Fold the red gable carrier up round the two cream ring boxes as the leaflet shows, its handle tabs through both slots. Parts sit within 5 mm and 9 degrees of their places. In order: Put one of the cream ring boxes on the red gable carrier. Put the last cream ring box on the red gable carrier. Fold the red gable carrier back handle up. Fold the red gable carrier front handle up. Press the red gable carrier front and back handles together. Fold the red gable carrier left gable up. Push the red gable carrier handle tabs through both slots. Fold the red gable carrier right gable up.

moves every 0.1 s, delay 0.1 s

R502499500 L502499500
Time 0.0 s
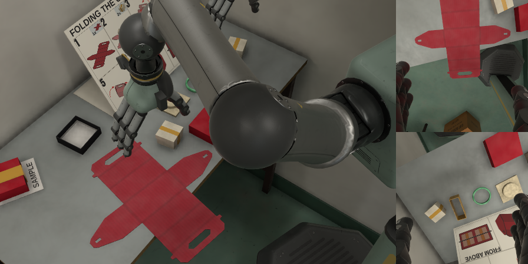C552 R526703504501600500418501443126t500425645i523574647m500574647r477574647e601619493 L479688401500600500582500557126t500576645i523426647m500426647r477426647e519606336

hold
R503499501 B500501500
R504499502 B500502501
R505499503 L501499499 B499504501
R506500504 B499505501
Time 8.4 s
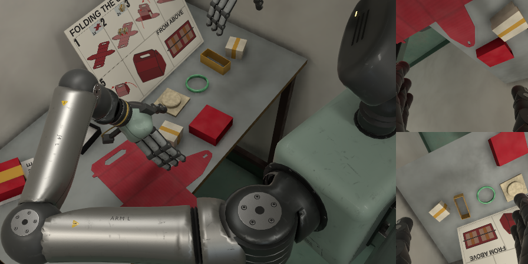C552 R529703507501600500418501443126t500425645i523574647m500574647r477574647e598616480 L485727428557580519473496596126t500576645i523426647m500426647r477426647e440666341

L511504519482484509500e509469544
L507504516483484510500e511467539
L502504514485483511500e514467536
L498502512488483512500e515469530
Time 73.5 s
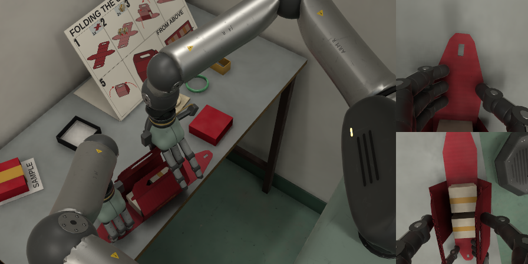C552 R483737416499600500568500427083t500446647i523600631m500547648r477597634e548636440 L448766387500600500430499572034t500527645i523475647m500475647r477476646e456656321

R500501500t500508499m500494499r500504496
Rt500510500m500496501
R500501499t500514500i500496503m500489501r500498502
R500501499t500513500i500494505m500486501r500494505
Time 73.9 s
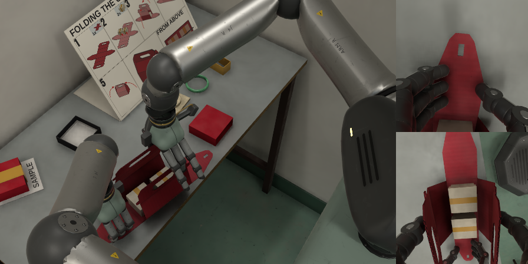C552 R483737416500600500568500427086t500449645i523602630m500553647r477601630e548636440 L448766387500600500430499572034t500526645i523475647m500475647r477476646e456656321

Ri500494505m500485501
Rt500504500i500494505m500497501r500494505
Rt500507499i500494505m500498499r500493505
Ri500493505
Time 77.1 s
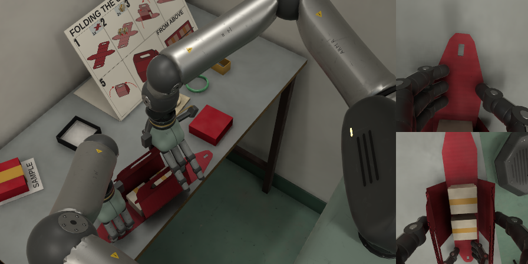C552 R483738416500600500568500427081t500450644i523602629m500548646r477602630e547637440 L448766387500600500430499572034t500527645i523475647m500475647r477476646e456656321

Rt500521499i500496503m500469496r500497503
Rt500529495i500494505m500458489r500495505 Li500493502
Ri500494505m500468490r500492506
R500501500t500523494i500494505m500480494r500492506
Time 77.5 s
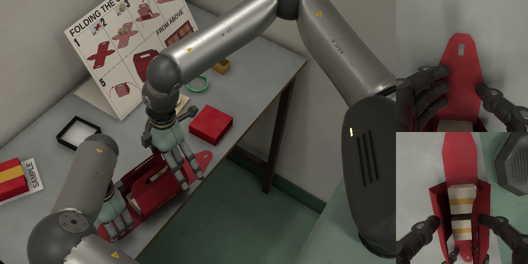C552 R483738416500600500568500427026t500471643i523598633m500514641r477598634e547637440 L448766387500600500430500572033t500527645i523475647m500476647r477476646e456656321

Rt500511498m500497501
R500502499t500500501i500500499m500502502r500504497 Lm500500499
R500503499t500496501i500504497m500501500r500508494
R500504499t500495501
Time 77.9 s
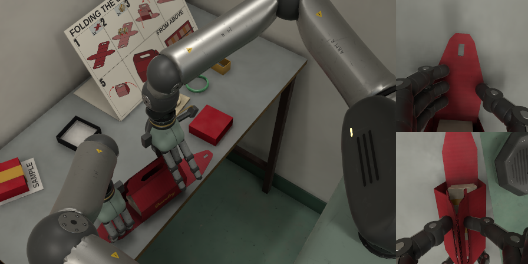C552 R483739416499600500568500427014t500479642i523593637m500510640r477590639e547637440 L448766387499600500430499572032t500527645i523475646m500476646r477476646e456656321

R500504500t500498500 Lm500499501
R500503500t500499500m500500499 Lm500499501
R500503500t500499500m500501500
R500504500t500499500 Lt500503501
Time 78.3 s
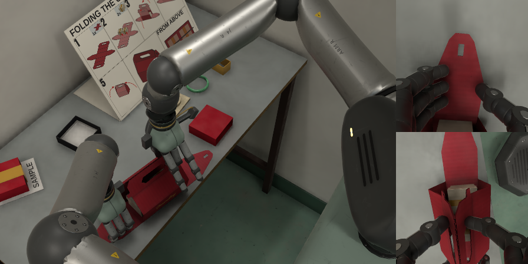C552 R483740416499600500568500427019t500474642i523597634m500511640r477594636e547638440 L448766387499600500430499572033t500526645i523475646m500475646r477476646e456656321

R500504500t500498502i500505495m500508506r500508493
R500505499t500502501i500503497m500504505r500507494
R500505499i500502498m500501503r500505496
R500504499i500501499m500496499
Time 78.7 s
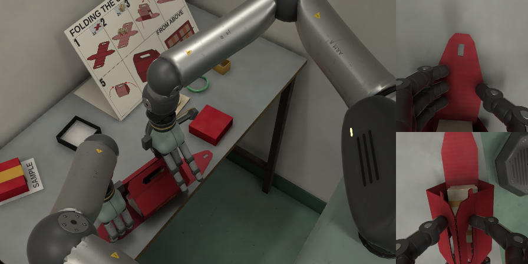C552 R483741416499600500568500427027t500473644i523598633m500517644r477597634e547638441 L448766387499600500430499572033t500526645i523475646m500475646r477476646e456656321

R500505499t500503500m500494498r500502498 Lm500499501
R500505499
R500505499
R500505499r500497502
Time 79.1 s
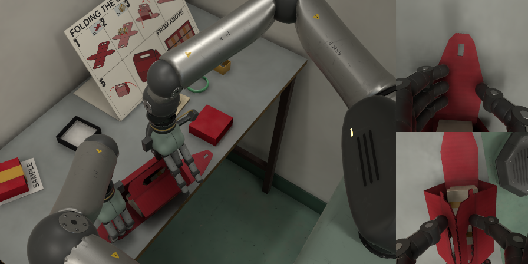C552 R483742416499600500568501427026t500473644i523596635m500516644r477599632e546639441 L448766387500600500430499572033t500527645i523475646m500476647r477476646e456656321

R500505499
R500505499
Lm500498501
R500504499 Li500493503
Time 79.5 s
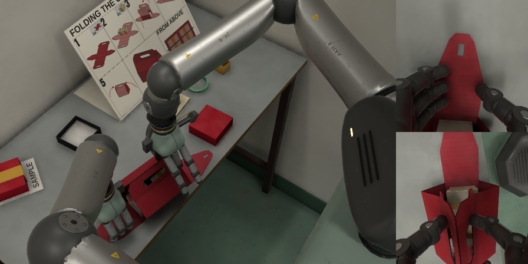C552 R483743416499600500568501427026t500473644i523596635m500517644r477596634e546640441 L448766387500600500430499572033t500527645i523475646m500476647r477476646e456656321

R500504499
R500504500
hold
hold
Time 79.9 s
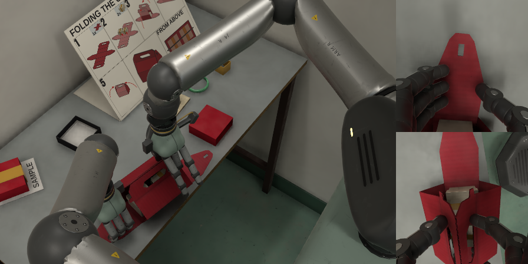C552 R483744416499600500568501427027t500473644i523596635m500517645r477596634e546640441 L448766387500600500430500572033t500527645i523475647m500476647r477476646e456656322

R500502499 Lm500497500
hold
hold
R500501499t500502500i500501499m500497499 Lt500504501
R500500499t500501500i500501500m500499500
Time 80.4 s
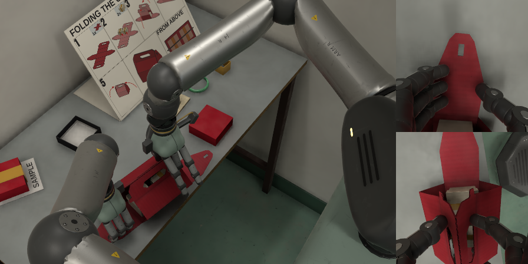C552 R483744416499600500568500427027t500472644i523596635m500517645r477596634e546640441 L448766387500600500430500572035t500527645i523475647m500474646r477476646e456656322

R500500499t500499500m500501500
R500499499i500501499
R500499499t500499500i500500501m500501500 Lm500500501
R500499499t500499500i500498502
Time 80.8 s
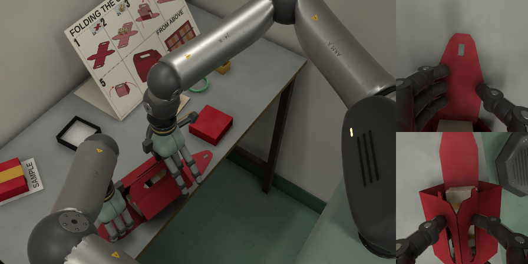C552 R483743416500600500568500427031t500471644i523597634m500520645r477596634e546640441 L448766387500600500430500572035t500527645i523475647m500474647r477476646e456656322

Rt500495500i500499501m500504500
Rt500490500i500503497m500514501r500503498 Li500492502m500501500
Rt500485500i500506495m500520501r500505496
Rt500482499i500504496m500524500 Lt500503501
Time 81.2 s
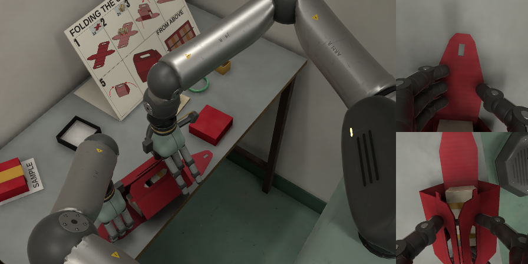C552 R484743416500600500569500427046t500465644i523596635m500528646r477598633e546640441 L448766387500600500430500572035t500527645i523475647m500474647r477476646e456656322

Rt500480499i500506495m500524499r500503497 Lt500503502
Rt500480498m500522498r500502498
Rt500481498m500519498
Rt500485498i500501499m500513498 Li500492502m500502500
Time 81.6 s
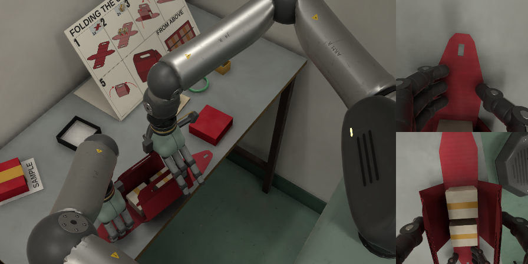C552 R484743416500600500568500427102t500440643i523602630m500560645r477602629e546640441 L448766387499600501431499572035t500527645i523475647m500473647r477476646e456656321

Rt500491499m500497501
Rt500505501m500493502 Lm500503500
Rt500512502m500489502
Rt500517503i500500499m500484503r500499501
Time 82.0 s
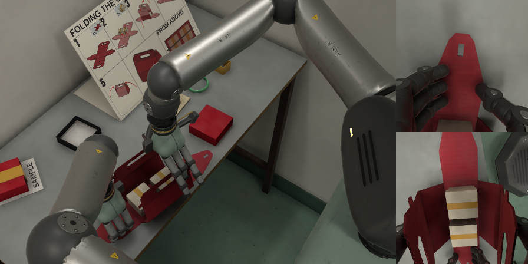C552 R484743416500600500569500427102t500438643i523601631m500558645r477602629e546640441 L448766387499600501431499572035t500526645i523475647m500474647r477476646e456656321

Rt500524502i500498502m500469500r500496503 Lm500503500
Rt500531500i500495504m500457495r500494505 Lm500504500
Rt500527497i500494505m500464493r500494505
R500499500t500522496i500494505m500479494r500494505
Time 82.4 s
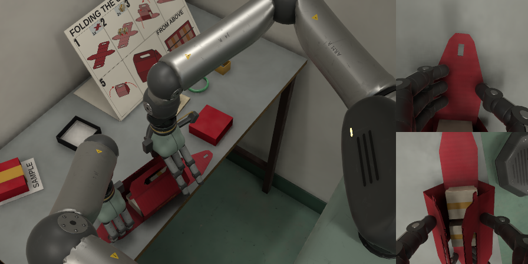C552 R484743416500600500568500427036t500465645i523596635m500519643r477597634e546640441 L448766387499600501431499572035t500526645i523475647m500474647r477476646e456656321

R500498500i500494504m500498499r500494504 Lt500504501
R500497500t500502500i500499501m500503501r500499501 Lm500504500
R500497499t500492502i500504497m500504501r500504497
R500498499t500490503 Lm500505500
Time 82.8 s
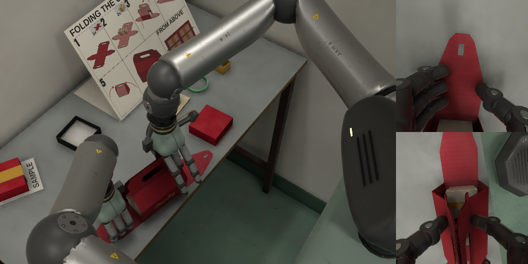C552 R484742416499600500568500427031t500471644i523593637m500519643r477594636e547639441 L448766387500600501431499572035t500527645i523475647m500474647r477476646e456656321

Rt500492502m500501500
Rt500508498m500489500r500501499
Rt500510497m500489499
R499500500t500507497m500493499
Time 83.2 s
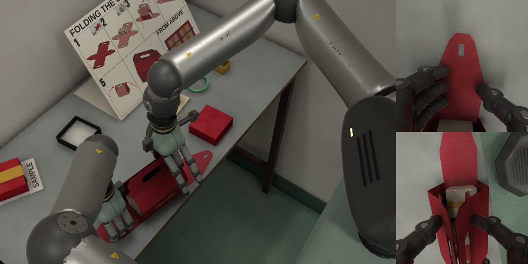C552 R484742416499600500568500427029t500469645i523596635m500515644r477597634e547639441 L448766387500600501431499572035t500527645i523475647m500474647r477476646e456656321

Rt500501499m500499499
Rt500495501m500504499 Lt500503501m500505500
Rt500491501m500509499
Rt500490502m500509500
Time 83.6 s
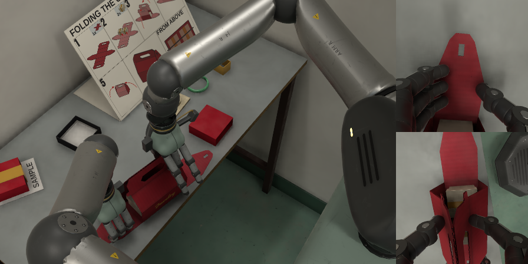C552 R483742416500600500568500427035t500466645i523596635m500519643r477597634e547639441 L448766387500600501431499572035t500527645i523475647m500475647r477476646e456656321

Rt500490502m500507500
Rt500492502m500504500
Rt500493501
Rt500495501
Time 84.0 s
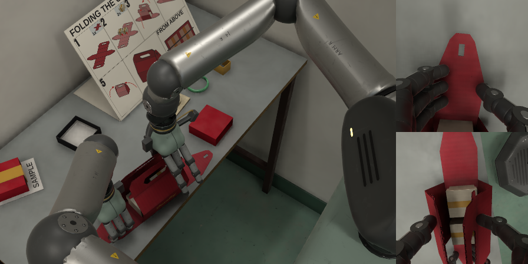C552 R483742416499600500569500427053t500456647i523596635m500526644r477597634e547639441 L448766387500600501431500572035t500527645i523475647m500475647r477476646e456656321

hold
Rt500499501m500499500
Rm500498500
Rt500502500m500497500 Lt500502501
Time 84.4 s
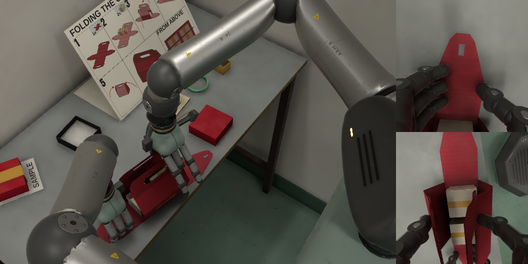C552 R483742416499600500569500427056t500452647i523596635m500526644r477597634e547639441 L448766387500600501431500572035t500527645i523475647m500475647r477476646e456656321

Rm500497500
Rt500503500m500497500 Lm500506499
hold
Rm500498500
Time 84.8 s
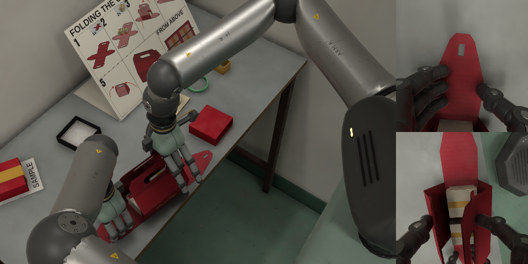C552 R483742416500600500569500427052t500454647i523596635m500524644r477597634e547639441 L448766387500600501431499572031t500527645i523474646m500478646r477476646e456656321

Rt500502501m500498500 Lm500501500
Lt500503501i500493503m500496501
Rt500502500
hold
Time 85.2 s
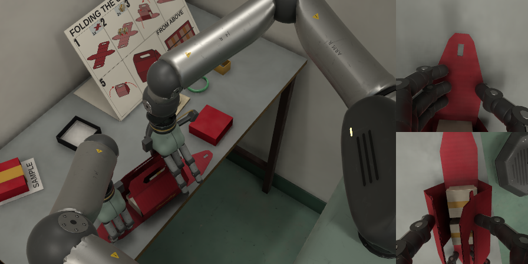C552 R483742416500600500569500427050t500455648i523596635m500523644r477597634e547639441 L448766387499600500431499572030t500526645i523474646m500478646r477476646e456656321

Li500494503m500496500
hold
Lm500496500
Lt500503501m500499500
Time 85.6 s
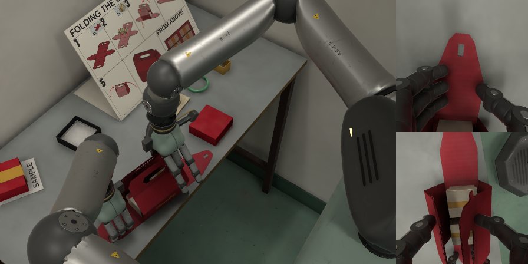C552 R483742416500600500569500427049t500456648i523596635m500523644r477597634e547639441 L448766387499600500431500572034t500527645i523474647m500475646r477476646e456656321

hold
Rt500499500 Lm500501500
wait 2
Rm500499499
hold
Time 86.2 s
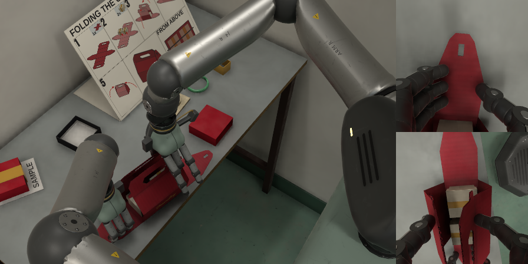C552 R483742416500600500569500427050t500455648i523596635m500523643r477597634e547639441 L448766387499600500431499572034t500527645i523474647m500475646r477476646e456656322

hold
Li500494502
hold
Rm500500501
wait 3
Rm500500499
Li500495503
hold
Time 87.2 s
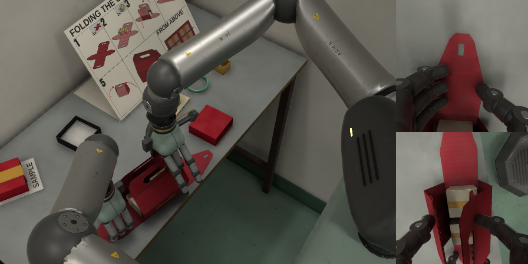C552 R483742416500600500569500427051t500455648i523596635m500523644r477597634e547639441 L448766387499600500431499572034t500527645i523474646m500475646r477476646e456656321

hold
Rt500501500
Rm500499500
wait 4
Rt500504500m500496500
Rm500495500 Lt500502501
Rt500495498i500507494m500502502r500506496 Li500495502
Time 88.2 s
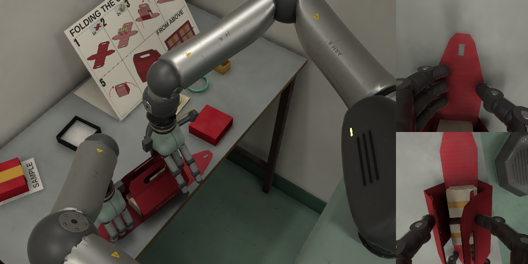C552 R483742416500600500569500427049t500456648i523596635m500522644r477597634e547639441 L448766387500600500431500572034t500527645i523475647m500475646r477476646e456656322

Rt500499498i500504496m500499502r500503498
Rt500505498i500499500m500493499r500496503
Rt500514497i500494505m500483494
R500501500t500520496i500494505m500475489r500494505
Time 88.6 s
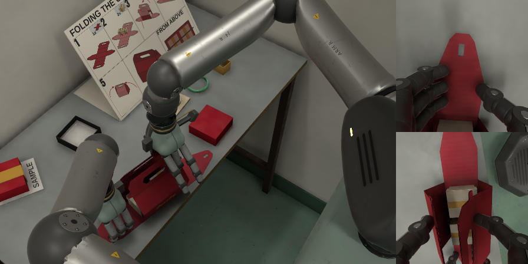C552 R483742416500600500569500427044t500457646i523598633m500519645r477597633e547639441 L448766387499600500431500572034t500527645i523475647m500475646r477476646e456656321

Rt500515497i500493505m500484493r500493505
Rt500514497i500493505m500490499r500493504
Rt500505499i500497502m500498502r500497502
R500501499t500499500i500502499m500501500r500503498
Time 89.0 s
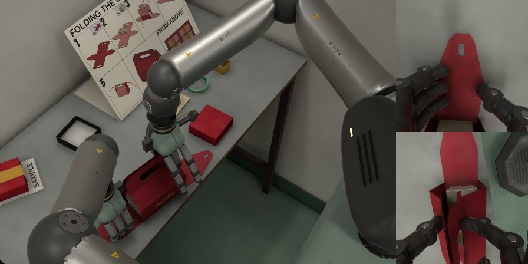C552 R483742416499600500569500427016t500471643i523590639m500505640r477589639e547639441 L448766387499600500431499572034t500527645i523475647m500475646r477476646e456656321

Rt500496501i500504497m500502499r500505497 Lt500501501
Rt500496501m500502499
Rt500497500i500501499m500501499
Rt500498500m500501499r500501499
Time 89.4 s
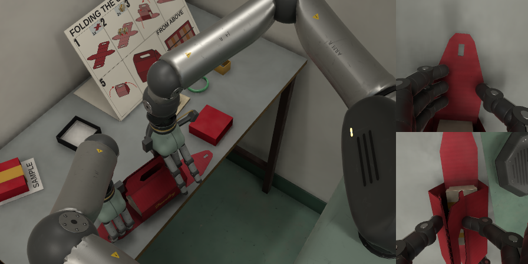C552 R483742416499600500568500427025t500466644i523591639m500508640r477593636e546639441 L448766387499600500431499572034t500527645i523474647m500475646r477476646e456656321

Rt500502501i500512490m500509506r500509493
Rt500507500i500510492m500502504r500506496
Rt500509499i500506495m500496501r500499501 Li500496502
Rt500504500m500496499r500497502
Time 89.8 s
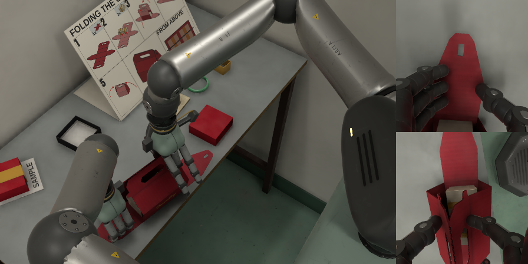C552 R483742416500600500569500427030t500467645i523596635m500514644r477600632e546639441 L448766387499600500431499572034t500527645i523474647m500475646r477476646e456656321

Rt500504500m500494499 Lt500502501
Rt500504500r500498501 Lt500502501
Rm500494498r500498501 Lt500502501
Rt500505500m500494498r500499501 Lt500502502
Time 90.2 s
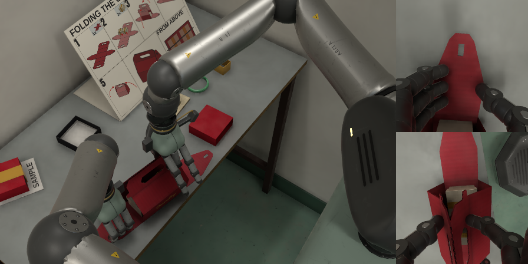C552 R483742416500600500568500427026t500468645i523594637m500511645r477595635e546639441 L448766387499600500431499572034t500527645i523474647m500475646r477476646e456656321

Rt500505499
R500501500i500505496m500494498r500501500 Li500497502
Rm500493498
Rm500494498
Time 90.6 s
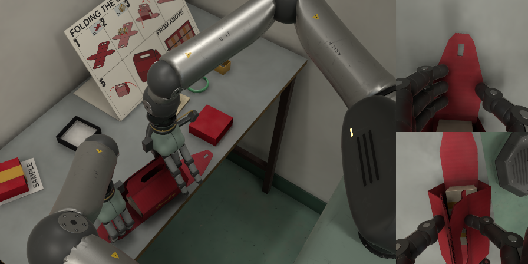C552 R483742416499600500569500427023t500469645i523595636m500510644r477596635e547639441 L448766387499600501431499572033t500526645i523474647m500475646r477476646e456656321

Rr500502498 Lt500502501
hold
hold
hold
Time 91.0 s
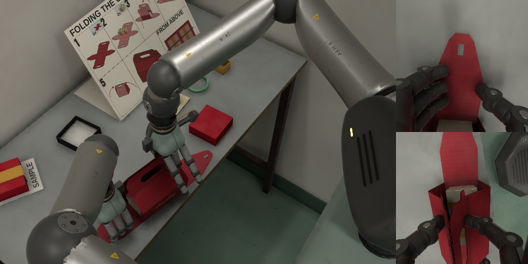C552 R483742416499600500569500427022t500470645i523596635m500510644r477595636e547639441 L448766387499600501431499572033t500526645i523474647m500475646r477476646e456656321

Li500498502
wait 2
Rt500505499m500493497 Lt500502500
Rm500492496
Rt500506499i500501499m500491496 Lt500502500
Rt500507499m500490496r500503497
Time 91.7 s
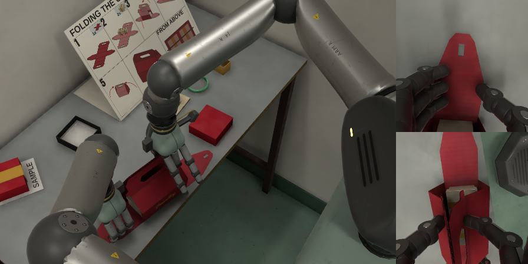C552 R483742416499600500569500427020t500470645i523596635m500508643r477594636e547639441 L448766387499600500431500572034t500527645i523475647m500475646r477476646e456656321

Rm500489495r500503498
Rt500508499i500501499m500488495
Rt500509498m500488494r500503498
Rt500510498m500488494r500501499
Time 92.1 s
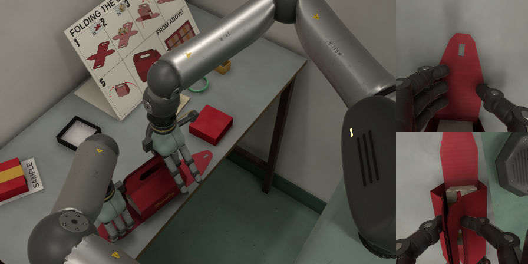C552 R483742416499600500569500427013t500473644i523594637m500504642r477596635e547639441 L449766387500600500431500572034t500527645i523475647m500475646r477476646e456656322

Rt500511498i500502498m500487493 Lt500501501
Rt500510498i500502498m500486493
Rt500510498m500486492r500498502
Rt500510498i500503498m500485492r500496503
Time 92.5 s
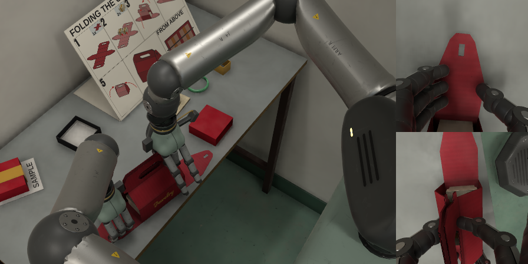C552 R483742416499600500569500427002t500478644i523591639m500498640r477595635e547639441 L448766387500600500431500572034t500527645i523475647m500475646r477476646e456656322

Rt500511497m500486492r500497502
Rt500511497i500503498m500487492
Rt500510497i500501499m500488493r500499500 Lt500500501
Rt500504499i500499501m500495497r500501500
R500501499t500499500m500500499
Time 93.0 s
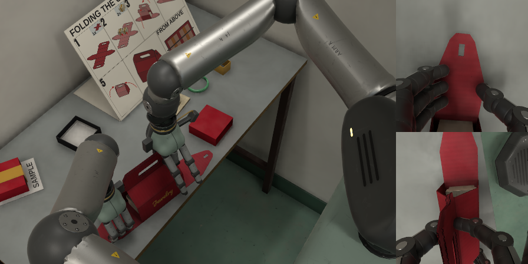C552 R483742416499600500569500427000t500480644i523593637m500496639r477592637e547639441 L448766387500600500431500572034t500527645i523475647m500475646r477476646e456656322

Rm500501500
Rt500499500
Rt500499500m500500499
R499501500t500499500m500501500
